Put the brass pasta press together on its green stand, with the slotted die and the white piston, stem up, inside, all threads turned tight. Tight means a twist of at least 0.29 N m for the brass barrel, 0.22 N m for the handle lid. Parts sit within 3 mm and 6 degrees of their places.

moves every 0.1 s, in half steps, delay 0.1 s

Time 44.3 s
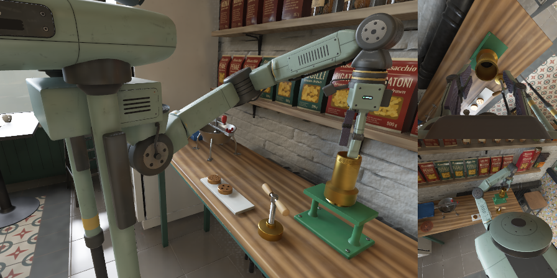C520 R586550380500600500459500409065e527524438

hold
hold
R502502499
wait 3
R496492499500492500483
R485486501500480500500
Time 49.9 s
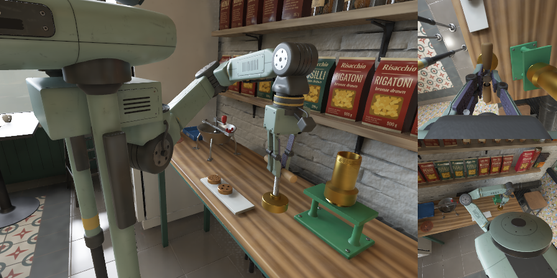C520 R545561378500600500596500528016e504519456

R534398501500464500500e510458467
R547404503502462499500e525472464
R558414503502462499500
R573424504499462498500
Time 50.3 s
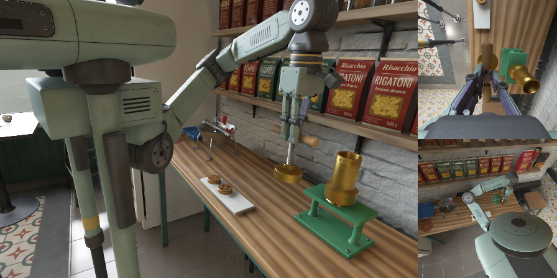C520 R552541378499600500586501552016e506511449

R582438503499464498500e527470450
R593452506501464497500e545488446
R597468506501466497500e552500444
R593484506501472497500e548506449
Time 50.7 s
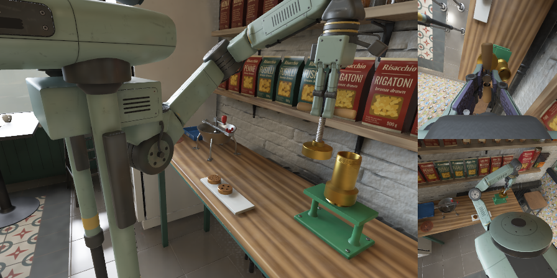C520 R566528379499600499571501570016e512505438

R580496506499478498500e540506456
R556506504499486498500e526504472
R532510501502494499500
R513506502502498499500
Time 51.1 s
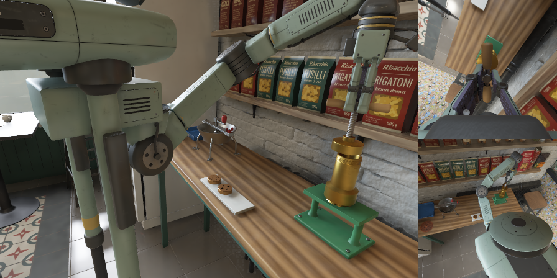C520 R585526380500600499555501583016e521506429

hold
hold
hold
R499498498
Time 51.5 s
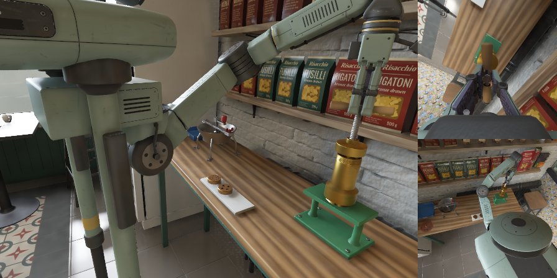C520 R587527381500600500554500584016e522506429

R499500496
R499500496
R499504498
R499506498
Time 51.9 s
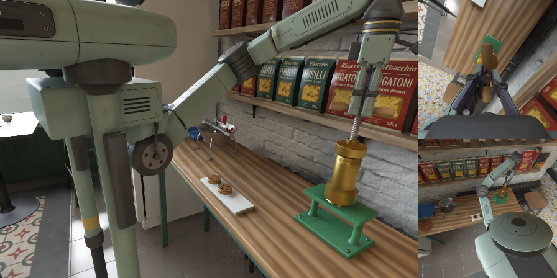C520 R587527380500600500554500584016e522506429

R500508500
R500508500
R500508500
R500506500
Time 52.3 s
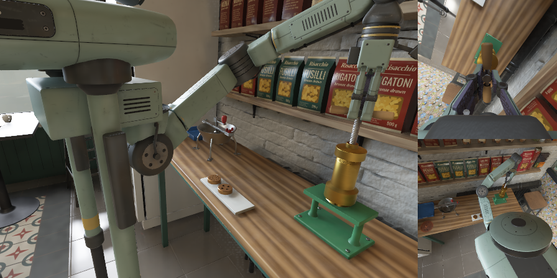C520 R587529380500600500555500584016e522507429

R500506500
R497508499
R500496500
R499496498
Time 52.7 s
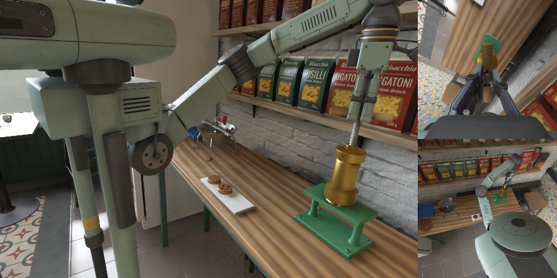C520 R587530380500600500554500584016e522508430

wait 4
R499498498
hold
R499500498500502500500
R499500498500508500500
R499500498500532500500
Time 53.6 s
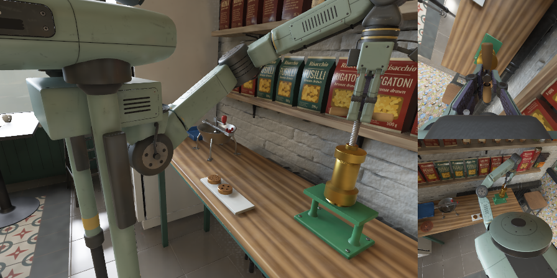C520 R587530380500600500555500584016e522508430

R499500498500556500500
R499500498500582500500
R499500498500598500500e511516502
R499500498500604500500e503510503
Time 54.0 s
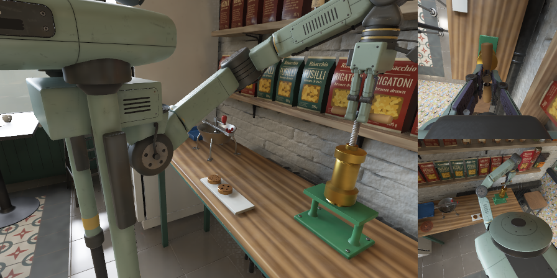C520 R587530380500600500586500550016e524510430

R501500497500604500500e500502500
R499500498498606501500e500502500
R499500498498606501500e501502502
R499500496500604500500e500500500
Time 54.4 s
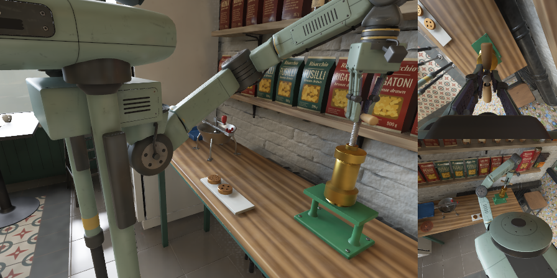C520 R587530380500600500599500487016e525511430

R499500496500606500500e500500500
R499500496500604500500e500500500
R499500498500602500500e500500500
R499500498500590500500e500502500
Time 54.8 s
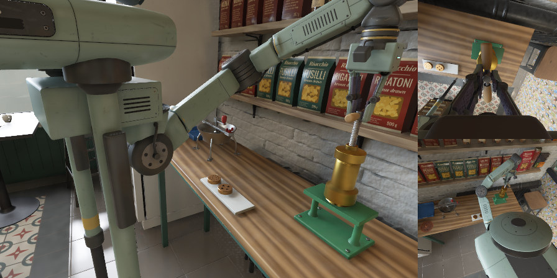C520 R587531380501600500555500416016e525511430

R499500498500572500500e500500500
R499500498500544500500
hold
hold
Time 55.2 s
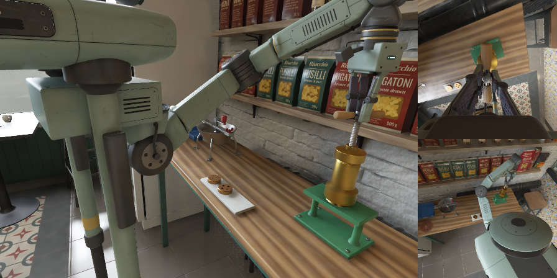C520 R587531380501600500515500401016e525512431

hold
R500498500500500500500
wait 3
R500500500500500500540
R500500500500500500540
R500500500500498500540
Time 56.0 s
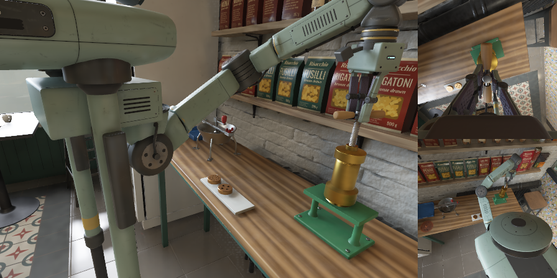C520 R587531380501600500514500401018e525512431

R500500500500498500540
R500500500500500500535
hold
hold
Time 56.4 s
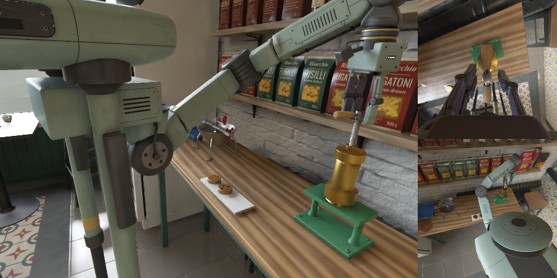C520 R587530380501600500515500401049e525512431

hold
hold
hold
R494504502500500500540
R482512508499500503540
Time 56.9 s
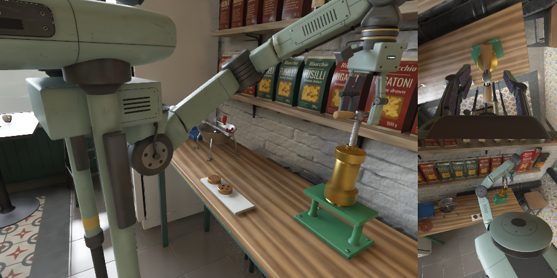C520 R587530380501600500514500401066e525512431

R466518518499498503540
R453516529499500503540
R447510542501500502539
R450510564
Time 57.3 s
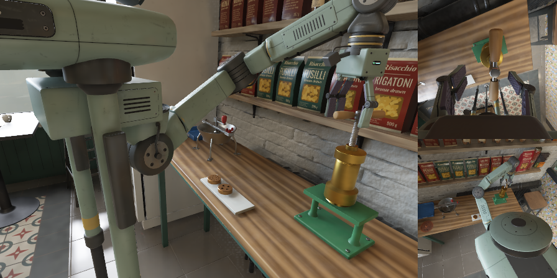C520 R580534383500600500515500401089e521513438

R468510585
R500508597e460510544
R537504589e481502517
R573502557500500500500e517498483
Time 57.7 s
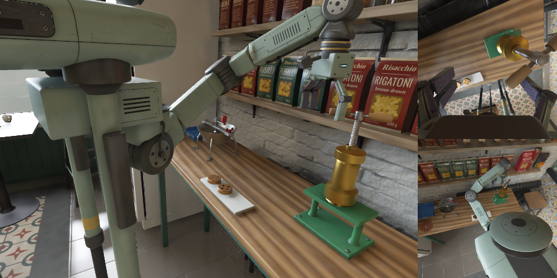C520 R574536400500600500515500401120e511516449

R591504517e547496454
R593504474
R569502436
R530500409
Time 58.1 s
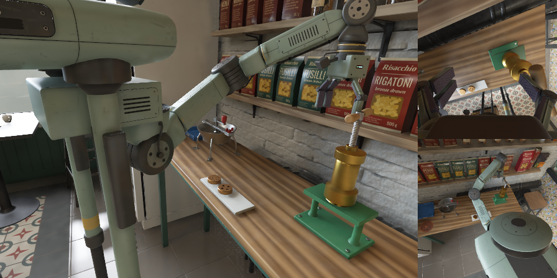C520 R591536405499600499515499401119e519516441

R490500404
R447500421
R420500454
R409498500
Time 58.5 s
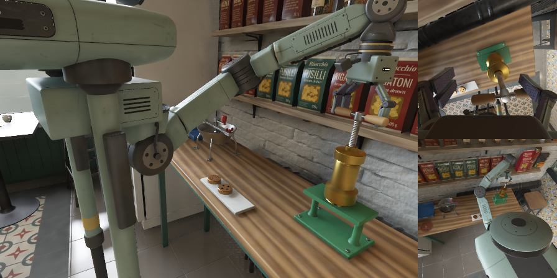C520 R592536389499600500515500401119e524514434

R415500540
R442500575
R482500593
R527502590
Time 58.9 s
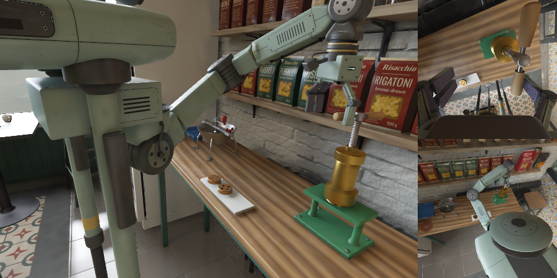C520 R574536393501600500515500401120e513515447

R564502567
R588502529e543496460
R593502487
R576502444
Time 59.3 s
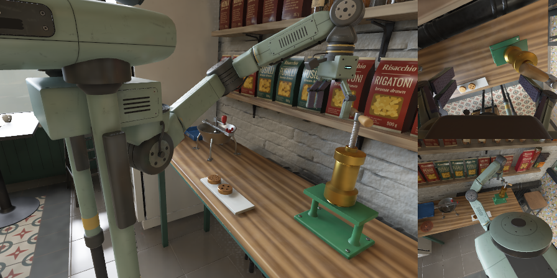C520 R585537407499600499515499401120e515517446

R543502415
R500500403
R459500413
R425500448
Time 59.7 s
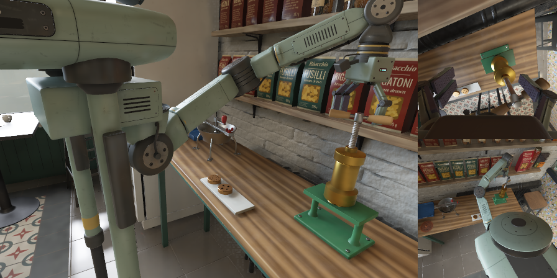C520 R594537392499600500515500401119e525516434

R409500487
R411500531
R434500567
R473500592
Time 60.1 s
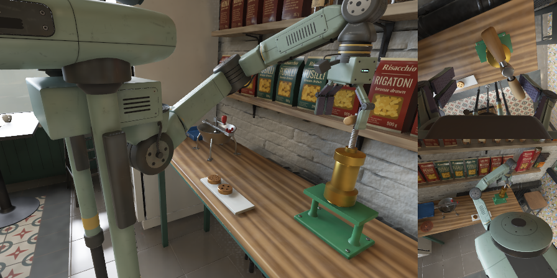C520 R577537388500600500515500401120e517515443

R517502591
R558502575e506506498
R581502539e533496467
R592502498
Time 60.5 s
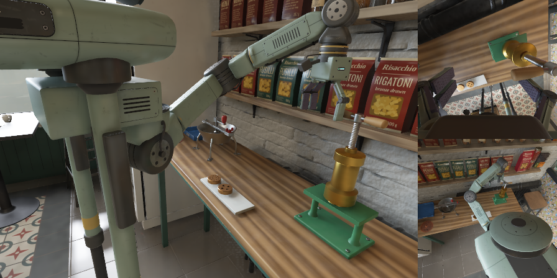C520 R579537405500600499515499401120e512518450

R582502457
R555502420
R511502405
R468500409
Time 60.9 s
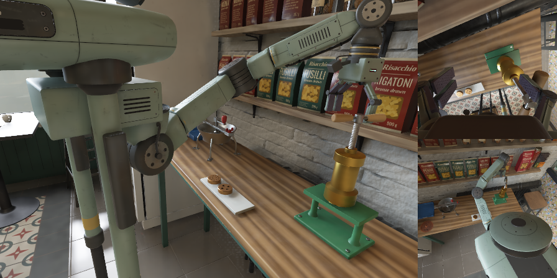C520 R594538399499600499515500401119e524517437

R433500436
R409498477
R409500519
R426500560
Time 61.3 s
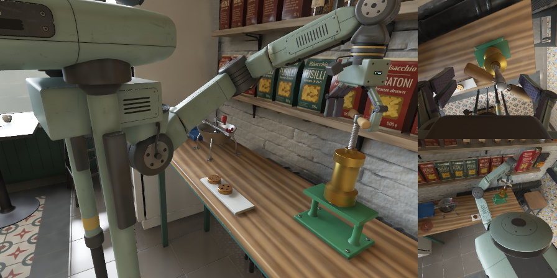C520 R583538386500600500515500401119e521516439

R461500583
R505502594
R545502582
R580502553
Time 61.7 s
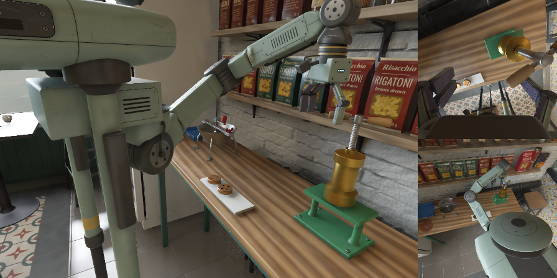C520 R574538400500600500515500401120e511518450

R592504508e550492449
R589502463
R564502433
R532500421
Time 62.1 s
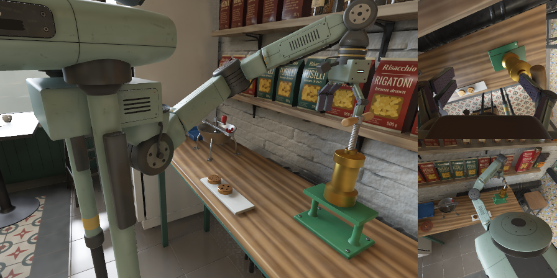C520 R591539405499600499515500401119e520518442

R504500431
R490500446
R486500467
R487500481
